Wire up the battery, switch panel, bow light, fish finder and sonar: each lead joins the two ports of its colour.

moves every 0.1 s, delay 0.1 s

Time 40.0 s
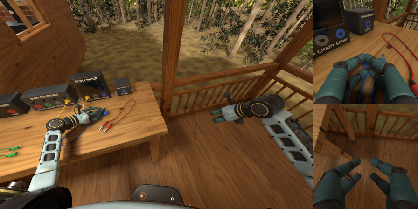C548 R576612332480586546592500540020t519482631i519518631m481518631r481482631e614591240 L404635358551538577584499445000t519503631i519494632m481498630r481514632e407613246

L499488502499498501500
L501478503497494502500
L504472504495488503500
L507472506494483504500
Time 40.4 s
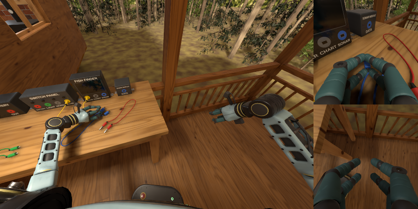C548 R576612331480587546592500540020t519482631i519518631m481518631r481482631e615591239 L404632358548540578585499447000t519502631i519493632m481498630r481513632e407613244

L508476508494481504500
L508480511495479503500
L508484512497478501500
L507487513499477500500
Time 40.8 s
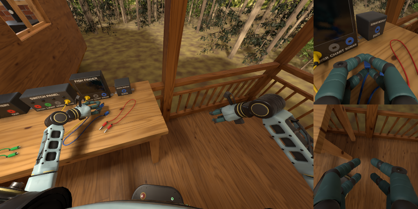C548 R576612331480587546592500540020t519482631i519518631m481518631r481482631e614591240 L406625361532548582593500463000t519502631i519493632m481498630r481513632e407613243

L506491513501477500500
L505495514504477500500
L505499514506478500500
L504503513507480500500
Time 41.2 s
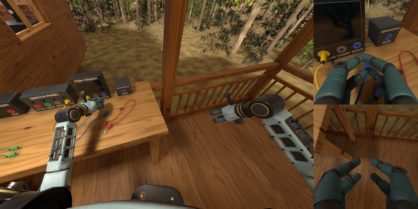C548 R576612331480587546592500540020t519482631i519518631m481518631r481482631e614591239 L408621366507549587600500492000t519502631i519493632m481497630r481513632e416617246

L503507512507482501500
L501511513506486501500
L500513513505490501500
L499510509503494501500
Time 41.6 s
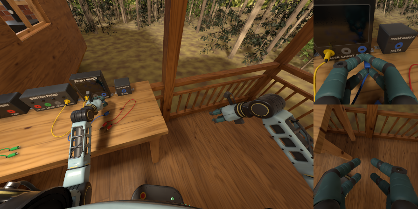C548 R576612331480587546592500540020t519482631i519518631m481518631r481482631e614591239 L408622371488542590599500514000t519502631i519493632m481497630r481513632e430620249

L499506504
hold
hold
L500500499
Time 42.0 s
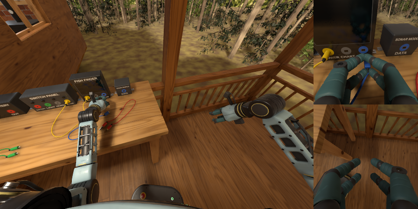C548 R576612331480587546592500540020t519482631i519518631m481518631r481482631e614591239 L408625373483539590598500519000t519502631i519493632m481497630r481513632e434620250

hold
Lt500490492i500521486m500534472r500459471
Lt500513500i500493499m500525484r500470484
hold
Li500492500
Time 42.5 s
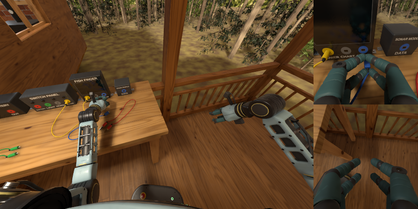C548 R576612331480587546592500540020t519482631i519518631m481518631r481482631e614591239 L408625373483539590598500519000t519508630i519493631m481497630r481514632e434620251

Li500494500
hold
hold
hold
hold
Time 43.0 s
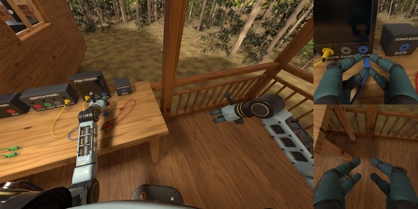C548 R576612331480587546592500540020t519482631i519518631m481518631r481482631e614591239 L408625373483539590598500519014t519515631i519485631m481497630r481514632e434620251

hold
L500498500499500503500
L500498501498500508500
L501497502496500514500e500499504
L502498502495500518500
L503498502494501520500
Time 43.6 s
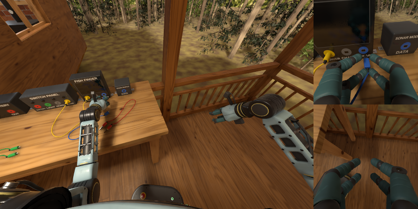C548 R576612331480587546592500540020t519482631i519518631m481518631r481482631e614591239 L408625374480540590598508519014t519515631i519485631m481497630r481514632e434620251

L503499502494501521500
L503499502494501522500
L503499502494501522500
L503499502494501522500
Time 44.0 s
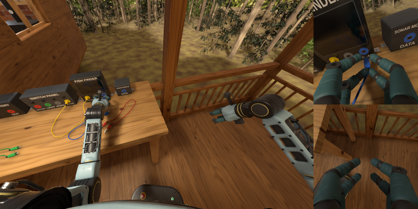C548 R576612331480587546592500540020t519482631i519518631m481518631r481482631e614591239 L409625375472540587594530517014t519515631i519485631m481497630r481514632e435620253

L503500501494500522500
L503501501493500522500
L502501501493500522500e500499505
L502500502493501522500
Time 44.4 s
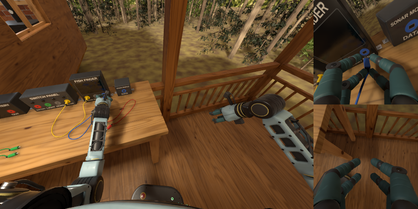C548 R576612331480587546592500540020t519482631i519518631m481518631r481482631e614591239 L410625375462538585583554513014t519515631i519485631m481497630r481514632e437620254

L502501502494501522500
L502501502494501522500
L502502501494501522500
L502502501494501522500
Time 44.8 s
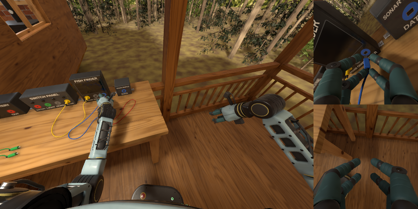C548 R576612331480587546592500540020t519482631i519518631m481518631r481482631e614591239 L411625376452532582563577506014t519515631i519485631m481497630r481514632e436620256

L501503501494501522500
L501503501494501522500
L501503501493501522500
L500503501493500522500
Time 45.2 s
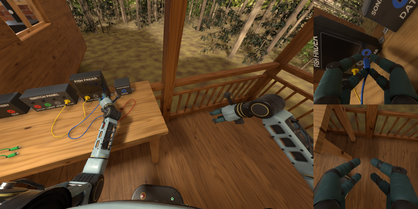C548 R576612331480587546592500540020t519482631i519518631m481518631r481482631e614591239 L411626377446526580544590500014t519515631i519485631m481497630r481514632e436619257

L500503501494500522500
L499503501494501521500
L500504500494501521500
L499503500494501519500
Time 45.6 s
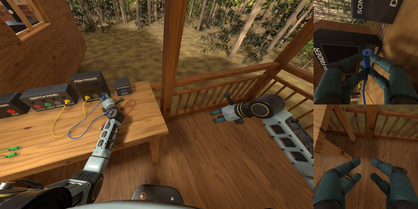C548 R576612331480587546592500540020t519482631i519518631m481518631r481482631e614591239 L411627378441517579519598493014t519515631i519485631m481497630r481514632e435619258

L499503500495501516500
L499502501496500512500
L499501502497500509500
hold
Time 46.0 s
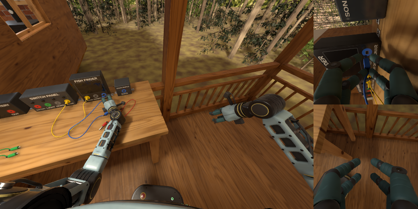C548 R576612331480587546592500540020t519482631i519518631m481518631r481482631e614591239 L411628378439509579496599486014t519515631i519485631m481497630r481514632e433618259

hold
hold
hold
L499500499t500486497m500522487
hold
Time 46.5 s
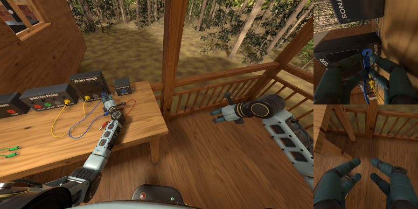C548 R576612331480587546592500540020t519482631i519518631m481518631r481482631e614591239 L411628379439507579491598484014t519515631i519485631m481497630r481514632e433618260

hold
hold
hold
Lr500476488
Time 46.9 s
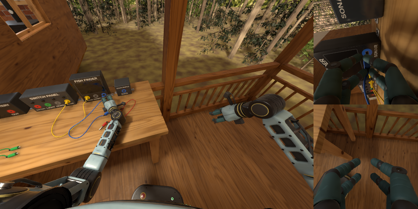C548 R576612331480587546592500540020t519482631i519518631m481518631r481482631e614591239 L411628379439507579492598484000t519501628i519485631m481497631r481514632e433618260

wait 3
L499500500501500499500
L498500502502500496500
L498501504502500492500
L497501505503500489500
L497502506503500489500
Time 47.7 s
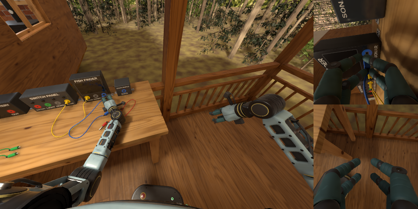C548 R576612331480587546592500540020t519482631i519518631m481518631r481482631e614591239 L411628379439508579494599486000t519501628i519485631m481497631r481514632e433618260

L497501506502500491500
L498500505
L498499505
L498500505500500501500
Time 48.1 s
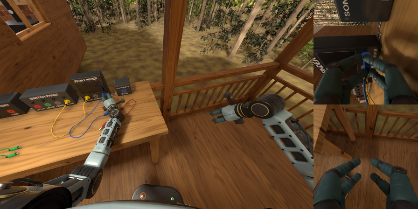C548 R576612331480587546592500540020t519482631i519518631m481518631r481482631e614591239 L410629382440513579506599488000t519501628i519485631m481497631r481514632e434617262

L498501506499500505500
L498501506499500505500
L497500508500500502500
L496500509500500499500
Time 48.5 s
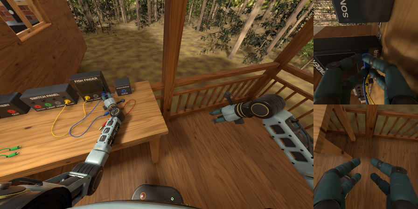C548 R576612331480586546592500540020t519482631i519518631m481518631r481482631e614591240 L410629384439511579503599488000t519501628i519485631m481497630r481514632e433617265

L496500509
L496500509
L495501511500501499500m500521488r500480492
L495502511m500513493
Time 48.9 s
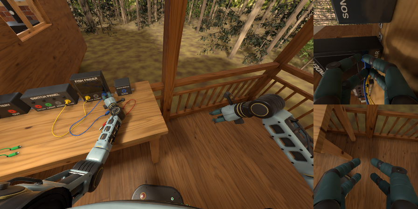C548 R576612332480586546592500540020t519482631i519518631m481518631r481482631e614591241 L409629386439512578503599488000t519501628i519485631m481498630r481515632e434616268

hold
Lm500512494r500479491
hold
hold
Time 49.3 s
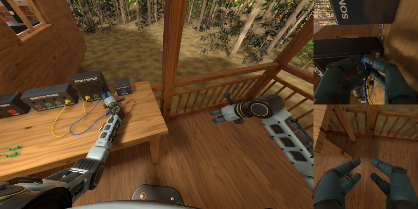C548 R576612332480586546592500540020t519482631i519518631m481518631r481482631e614591241 L409629387439512578504599488000t519501628i519485631m481499629r481516633e434615269

L498501503
L499501500
L499501497
L500501496
L500501496
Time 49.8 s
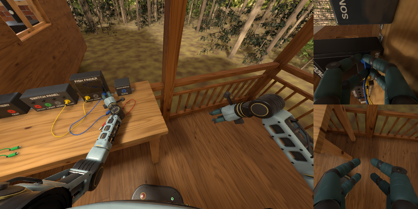C548 R576612332480586546592500540020t519482631i519518631m481518631r481482631e614591240 L409629386439512578504599488000t519501628i519485631m481498629r481515632e434616267

hold
hold
hold
L500499498t500513503m500486501r500500499
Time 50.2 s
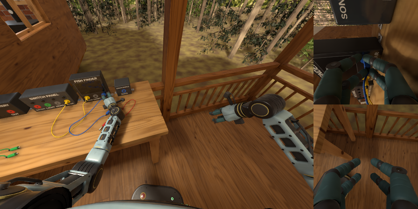C548 R576612331480587546592500540020t519482631i519518631m481518631r481482631e614591239 L409629385440512579504599488000t519501628i519485631m481497630r481515632e434616265

L501497498m500484500r500500498
L507492494m500484500
L514487490500500499500m500493500e503503493
L518483485498501494500m500501500
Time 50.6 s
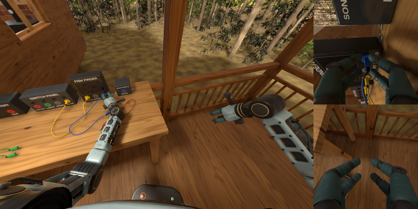C548 R576612331480587546592500540020t519482631i519518631m481518631r481482631e614591239 L410628384440512579504599488013t519514631i519485631m481482631r481517631e434616265

L517482482497502487500r500498499
L512483481495503482500r500499500
L508485482494504479500m500502500
L505487484494504478500
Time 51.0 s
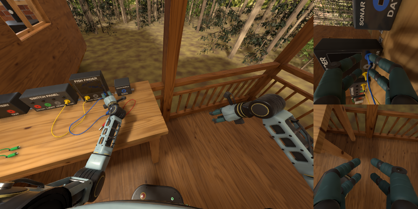C548 R576612331480587546592500540020t519482631i519518631m481518631r481482631e614591239 L416623378444525579519597483013t519514631i519485631m481485631r481515630e436618260

L504488484494504478500
L503489484494504478500
L502490483494503478500
L501491482494503478500
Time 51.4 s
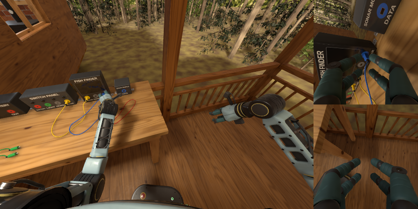C548 R576612331480587546592500540020t519482631i519518631m481518631r481482631e614591239 L417619373457543579542587475013t519514631i519485631m481485631r481515631e437619257

L500492481494503477500
L500493480495503477500
L499494479495503477500
L498496479496502477500
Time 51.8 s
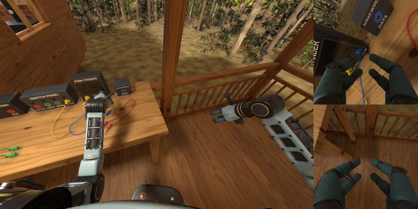C548 R576612331480587546592500540020t519482631i519518631m481518631r481482631e614591239 L418617368471556577560574468013t519514631i519485631m481485631r481515631e437619256

L496498478498502477500
L495500478500502477500
L495502479501502477500
L494503480503503477500
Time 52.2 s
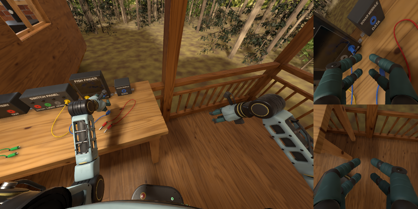C548 R576612331480587546592500540020t519482631i519518631m481518631r481482631e614591239 L418616360490564576576554464013t519514631i519485631m481486631r481515631e437620254

L494505482504503477500
L493506483506503477500
L493507485506503478500
L493507487507503478500
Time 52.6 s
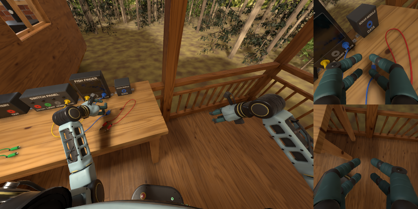C548 R576612331480587546592500540020t519482631i519518631m481518631r481482631e614591239 L416618354512560579588531463013t519514631i519485631m481486631r481515631e439621249

L494508488507504478500
L494509490507504479500
L494510492506504481500
L495511493505503484500
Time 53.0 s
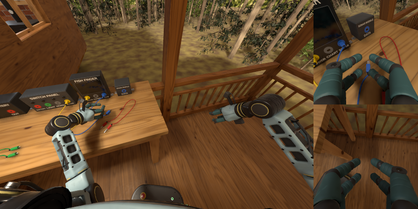C548 R576612331480587546592500540020t519482631i519518631m481518631r481482631e614591239 L415621350530548583591511461013t519514631i519485631m481486631r481515631e439621246

L496511495504502488500
L497509496503501492500
hold
hold
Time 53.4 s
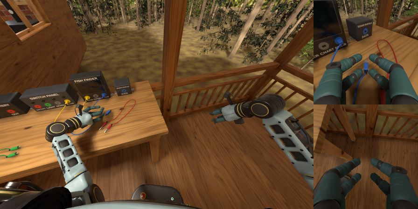C548 R576612331480587546592500540020t519482631i519518631m481518631r481482631e614591239 L414624349537540584591501459013t519514631i519485631m481485631r481515631e440621245

hold
hold
L501504503t500504500i500497500m500496500r500504500
L503510506
L505517509m500497500
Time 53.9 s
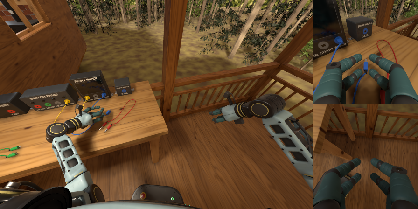C548 R576612331480587546592500540020t519482631i519518631m481518631r481482631e614591239 L414624349538539584591500459014t519514631i519485631m481485631r481515631e440621245

L506521510500501500500
L504521509
L503518507
L501514504
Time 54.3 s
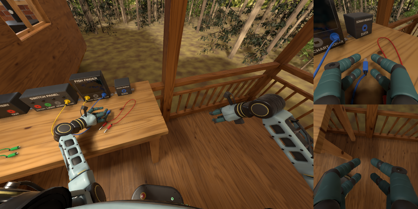C548 R576612331480587546592500540020t519482631i519518631m481518631r481482631e614591239 L416631352539539584591500458020t519518631i519482631m481482631r481518631e440621246

L501510501
L500506500
hold
hold
